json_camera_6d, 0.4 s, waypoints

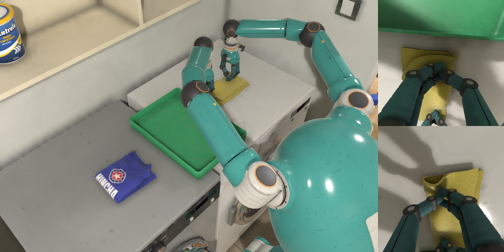R 173 -213 1559, 2 71 71, 70 49 -52, 0, tips 0 -3 144, 12 2 146, -12 1 145. L 63 -135 1486, 4 67 74, -73 -48 48, 0, tips 0 2 144, 12 0 145, -12 1 146. Base. Camera 1003, -1 -69 -72
{"right": {"position": [0.173, -0.213, 1.559], "rotation": [0.712, -0.508, 0.485, 0.702, 0.492, -0.515], "gripper": 0.000, "thumb": [0.000, -0.003, 0.144], "index": [0.012, 0.002, 0.146], "middle": [-0.012, 0.001, 0.145]}, "left": {"position": [0.063, -0.135, 1.486], "rotation": [-0.684, 0.558, -0.469, -0.728, -0.485, 0.485], "gripper": 0.000, "thumb": [0.000, 0.002, 0.144], "index": [0.012, 0.000, 0.145], "middle": [-0.012, 0.001, 0.146]}, "base": [0.000, 0.000, 0.000]}

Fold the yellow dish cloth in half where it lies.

{"right": {"position": [0.174, -0.221, 1.552], "rotation": [0.712, -0.508, 0.485, 0.702, 0.492, -0.515], "gripper": 0.007, "thumb": [0.000, -0.013, 0.146], "index": [0.012, 0.012, 0.147], "middle": [-0.012, 0.012, 0.147]}, "left": {"position": [0.063, -0.143, 1.477], "rotation": [-0.684, 0.558, -0.470, -0.728, -0.484, 0.486], "gripper": 0.005, "thumb": [0.000, 0.012, 0.146], "index": [0.012, -0.011, 0.147], "middle": [-0.012, -0.011, 0.147]}, "base": [0.000, 0.000, 0.000]}
